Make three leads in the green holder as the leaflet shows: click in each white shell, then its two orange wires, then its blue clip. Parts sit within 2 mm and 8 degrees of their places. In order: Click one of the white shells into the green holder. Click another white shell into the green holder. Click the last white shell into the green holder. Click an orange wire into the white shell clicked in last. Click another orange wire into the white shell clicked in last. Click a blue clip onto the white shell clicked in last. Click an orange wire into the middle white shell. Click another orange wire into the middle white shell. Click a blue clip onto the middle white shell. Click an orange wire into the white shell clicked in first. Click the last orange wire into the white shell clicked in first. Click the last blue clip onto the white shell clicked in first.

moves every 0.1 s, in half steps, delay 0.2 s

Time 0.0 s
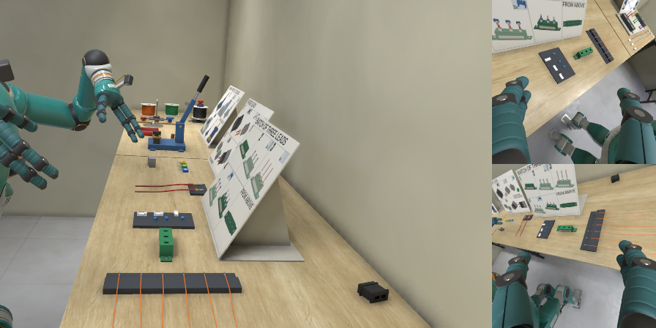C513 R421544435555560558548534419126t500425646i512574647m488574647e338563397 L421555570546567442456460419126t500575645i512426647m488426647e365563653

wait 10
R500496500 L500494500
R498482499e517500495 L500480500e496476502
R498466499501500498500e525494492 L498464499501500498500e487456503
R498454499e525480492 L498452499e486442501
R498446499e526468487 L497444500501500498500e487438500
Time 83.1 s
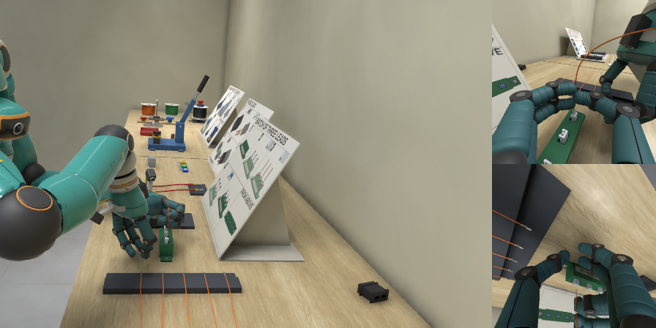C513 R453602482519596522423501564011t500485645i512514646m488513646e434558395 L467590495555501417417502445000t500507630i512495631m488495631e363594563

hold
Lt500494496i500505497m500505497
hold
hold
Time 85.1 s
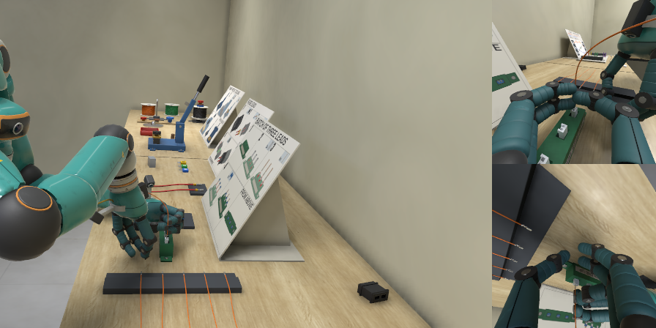C513 R453602482519596522423501564011t500485645i512514646m488513646e434558395 L467593495556500417417503444000t500506629i512495631m488496631e362595562

hold
hold
hold
hold
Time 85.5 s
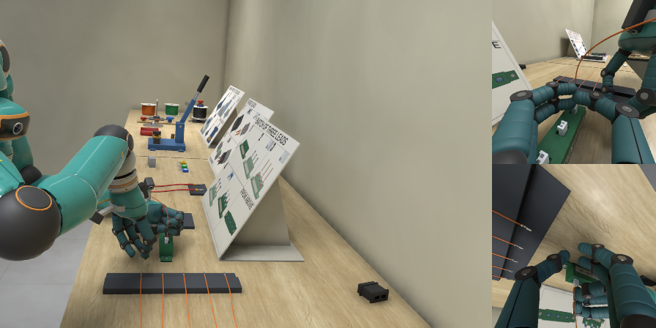C513 R453602482519596522423501564011t500485645i512514646m488513646e434558395 L467594495556500417417503444000t500506629i512495631m488496631e362595561

hold
R499484492492498507500 Lt500494496i500506496
R501470480484496513500 Lt500499498i500501498m500500498
R512472463479496519500 Lt500506500i500494499m500494499
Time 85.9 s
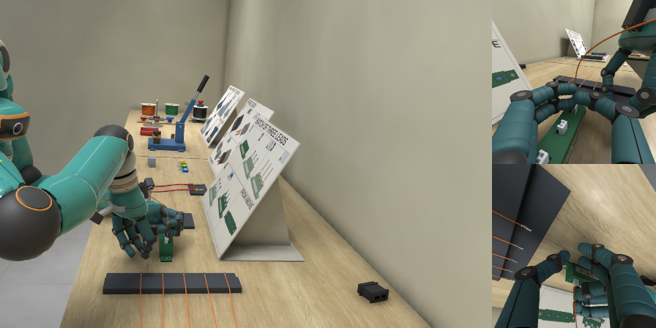C513 R453602482519596522423501564011t500485645i512514646m488513646e434558395 L467594495556500417417503444000t500506629i512495631m488496631e362595561

R519484448475496521500 Lt500509501i500491500m500490500
R523494444476498520500 L499504502506500502500t500509501i500491500m500490500
R522500451482498516500 L499500502512500504500t500505501m500491501
R514502470490498510500 L498496499522502508500i500498500m500497500
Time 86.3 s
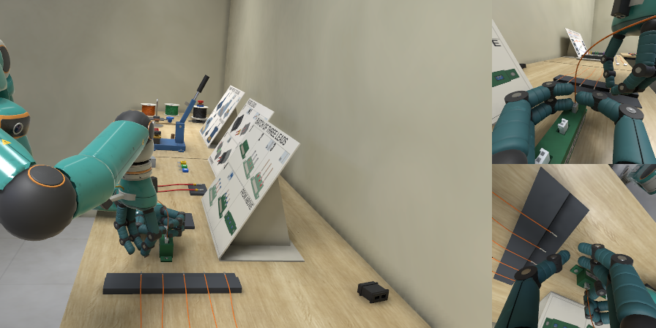C513 R455597472505600506421500561011t500485645i512514646m488513646e438551396 L467595495556501417417503444006t500512629i512489630m488490630e362595561

L500494497534502512500
L500492500540502514500m500501500
L500490500541504516500
L500492500543504517500m500501500
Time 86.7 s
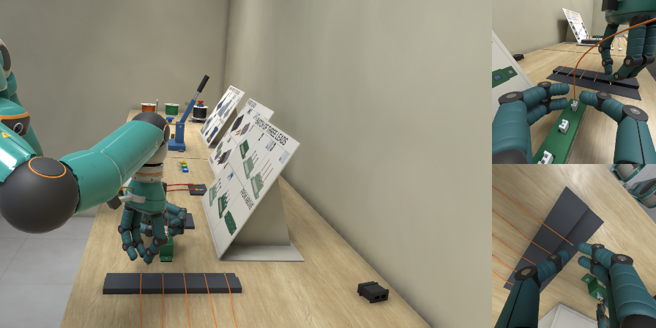C513 R457597467499600499420500560011t500485645i512514646m488513646e439548395 L467594495554521419416508446013t500516630i512486630m488485630e366592570

L501492498543504517500
L501494498543504517500
L501494498543506517500
L501492498542506518500
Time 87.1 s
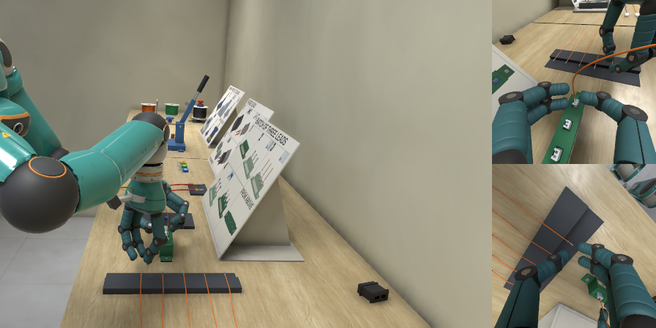C513 R457597467499600499420500560011t500485645i512514646m488513646e439548395 L467593495547552429413514452013t500516630i512486630m488486630e378585576

L501492498542508518500
L501492496542508518500
L501494496540508520500
L501494496542510521500
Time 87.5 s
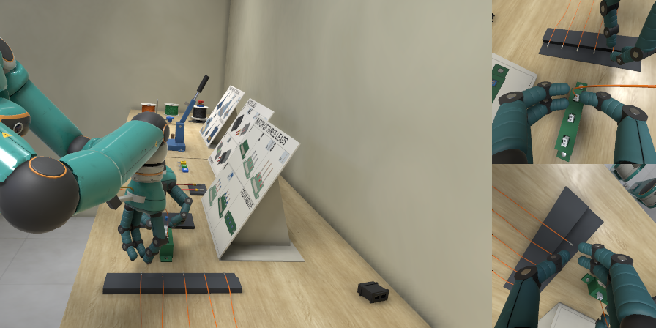C513 R457597467499600499420500560011t500485645i512514646m488513646e439548395 L467592495536577447409516462013t500516630i512486630m488486630e394576574

L501494496542510521500
L503492497539510521500
L501494496538510523500
L501494496536510522500
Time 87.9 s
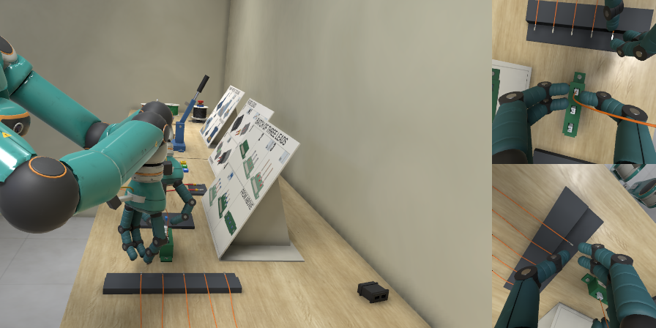C513 R457597467499600499420500560011t500485645i512514646m488513646e439548395 L467592494520594472405511472013t500516630i512486630m488486630e410564567

L501496496533510519500e546436455
L501496498524508515500
L502496501515504510500e521462481
hold
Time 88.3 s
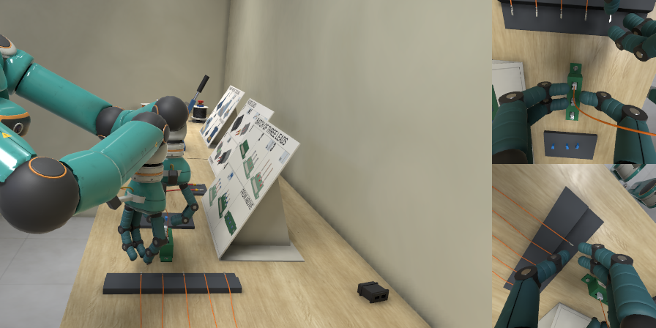C513 R457597467499600499420500560011t500485645i512514646m488513646e439548395 L467591494504600493402503480013t500516630i512486630m488486630e421552556

hold
L500502500500500500500
hold
hold
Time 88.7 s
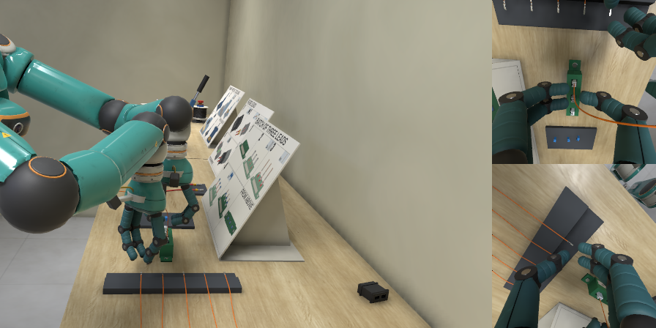C513 R457597467499600499420500560011t500485645i512514646m488513646e439548395 L467591494500600500402500482013t500516630i512486630m488486630e424547553

hold
hold
R501508498 Lt500495499i500505500m500505500
R501516498
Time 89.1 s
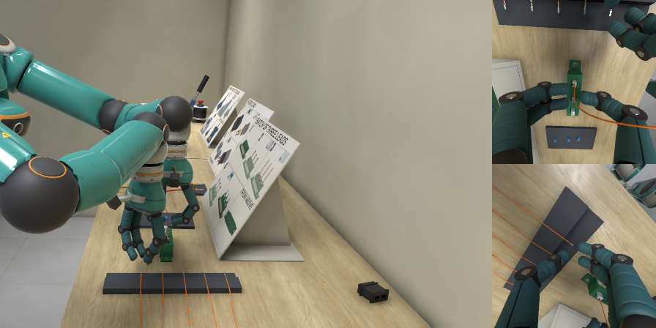C513 R457597467499600499420500560011t500485645i512514646m488513646e439548395 L467591494500600500402500482013t500516630i512486630m488486630e424547553

R503524500 Lt500495500i500505500m500505500
R504526498501500498500 Lt500496500i500505500m500505500
R501522498 Lt500497500i500505500m500505500e503492503
R500516500 L501500498t500496500i500505500m500505500
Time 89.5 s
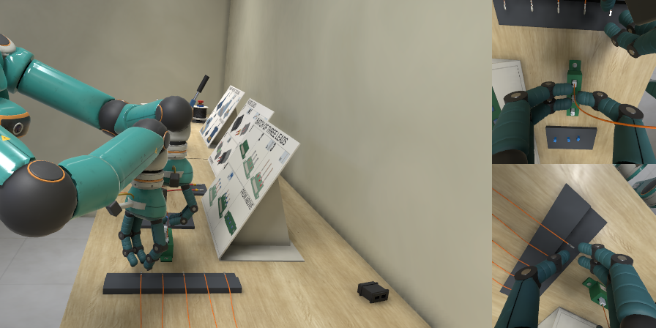C513 R458600467499600499420500560011t500485645i512514646m488513646e439550395 L467591494500600500402500482004t500511629i512490631m488490630e424547553

R502512501 L504500501t500496500i500505500m500505500e506486505
R500510500 L507502501t500496500i500505500m500505500e505486507
L507502501498502499500t500496500i500504500m500505500e503490503
L507502501t500495500
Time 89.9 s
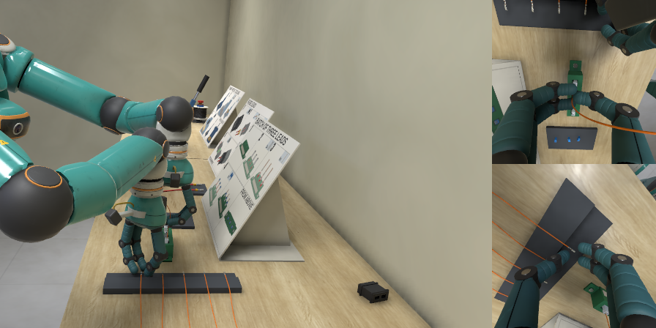C513 R458605467500600500420500560011t500485645i512514646m488513646e438551395 L467591494500600500402500482000t500507630i512496631m488496631e424545554

L504504501t500499499i500502499m500501499
R500502500 L504508501t500495496i500505497m500504497
L503512500t500490492i500509494m500509494
L503516500t500486489i500512492m500512492
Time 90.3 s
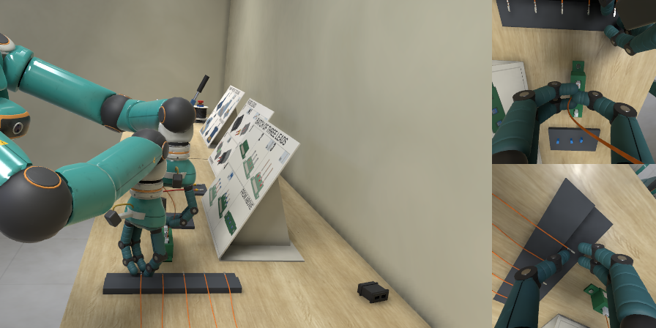C513 R458605466500600500420500560011t500485645i512514646m488513646e437551395 L468591494500600500401500483000t500506631i512497632m488497632e425544554

L502518501t500486490i500512492
L500522503t500487492
L497526503t500489494i500510494
L497532503
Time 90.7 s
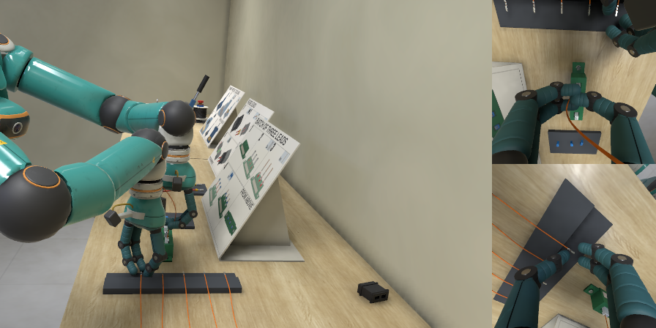C513 R458605466500600500420500560011t500485645i512514646m488513646e437551395 L468593494501600499401501483000t500503626i512501629m488500629e424544554

L496536505
L496536505
L496536505t500491497
L497528503
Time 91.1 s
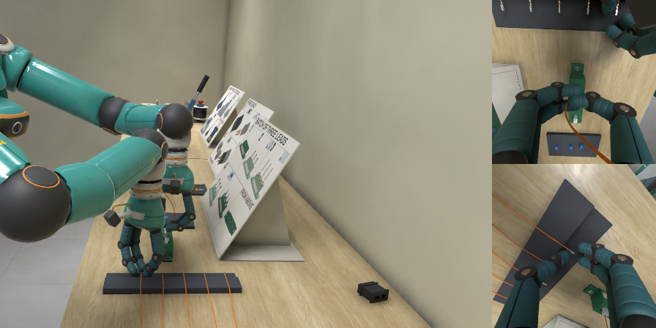C513 R457605466500600500420500560011t500485645i512514646m488513646e437551395 L468594494501600499401501483000t500501624i512502628m488501628e424545554

hold
hold
hold
hold
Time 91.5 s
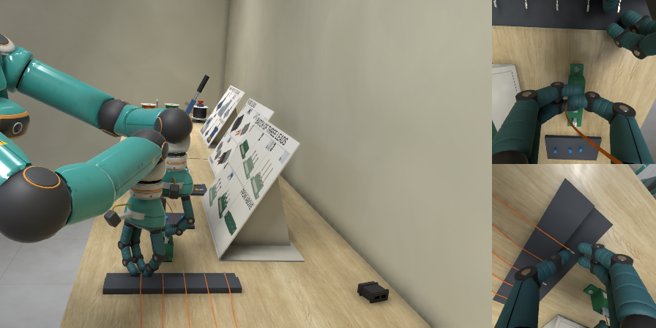C513 R458605466500600500420500560011t500486645i512514646m488513646e437551395 L468597494501600499401501483000t500501624i512502628m488501628e423547554

hold
R504498501
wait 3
Rt500503500i500497500m500496500 L499516504i500508496
Rt500504500 L499510504500500500500t500498500i500502498m500502498
Rt500504500i500496500m500496500 L500498503498502499500t500509503i500490501m500490501
Rt500504500i500496500m500495500 L500484500494506495500t500518506i500486501m500482502
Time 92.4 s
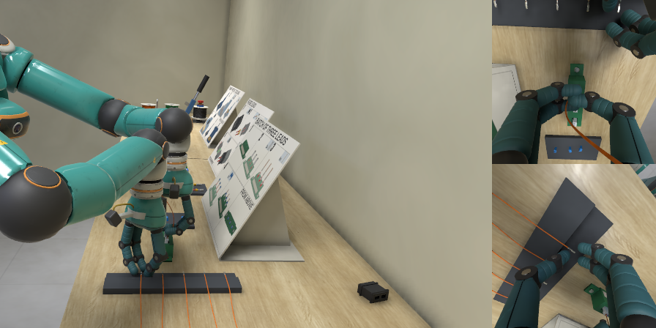C513 R458605467500600500420500560008t500487645i512513646m488512646e437551395 L468596494501600499401501483000t500501624i512501628m488501629e424547554

Rt500504500 L501468498484516487500t500519506i500485502m500483502
Rt500504500i500496500m500495500 L503458503477526481500t500518505i500486502
R499496502t500504500i500496500 L502458504473532476500t500508501m500494501
R499490502500502500500i500496500 L498458506471536472500t500501499
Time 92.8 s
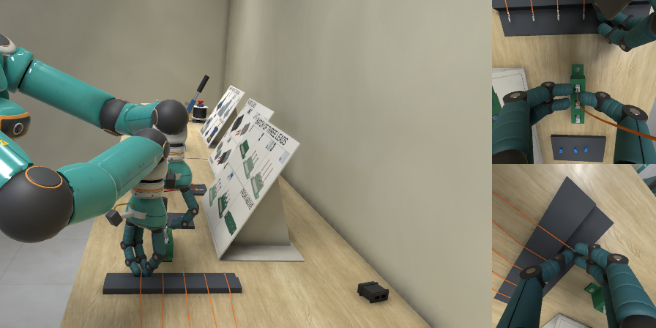C513 R458605467500600500420500560000t500491645i512509646m488507647e438551395 L468593494506600494401505489008t500514629i512490629m488488630e423547558

R500476503502504501500t500501500i500499500 L488460506471536469500t500497499
R499466507505510504500t500504498i500498499m500497499 L478466508472534467500
R501458518509524508500t500507496i500496497m500495497 L464472512473534463500
R502454530514540514500t500508496i500495497m500494497 L453476513475532461500
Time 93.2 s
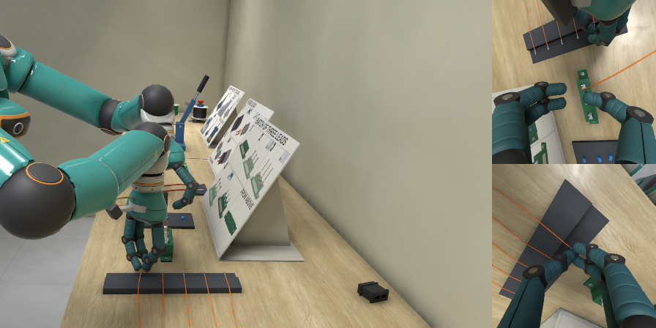C513 R458601467499600501422499562000t500494646i512507647m488505647e438550395 L467582494524591467405530513021t500520630i512482630m488482631e417549573

R501452540519552521500i500494498 L449476515476530460500
R500452544521560525500m500495498 L449476515477530458500
R501456547519562528500 L449478515480528455500
R501460547518560532500 L452480512481524454500
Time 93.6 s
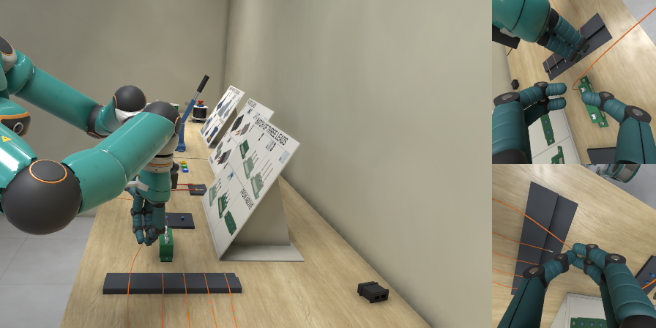C513 R458592473491599511441486580000t500496644i512506646m488503646e439550397 L458576497537576447421556525020t500519630i512482630m488482631e402556589

R502466545516560534500 L462486505481522454500
R502472545514558537500 L475492495482520452500
R502476545511554537500 L495502483482516452500
R503478541509550536500 L509510476485514455500
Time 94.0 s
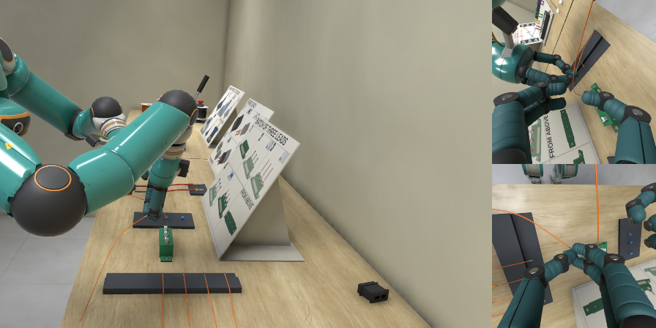C513 R458582484479593530488467594000t500496644i512506646m488503646e440552402 L448571498548553430451582528020t500519630i512482630m488482631e384561601

R502484530507536529500 L512510479489510466500
R499492517503522518500 L509506486494504479500
R499498507501510508500 L502504494496502492500
R500500503
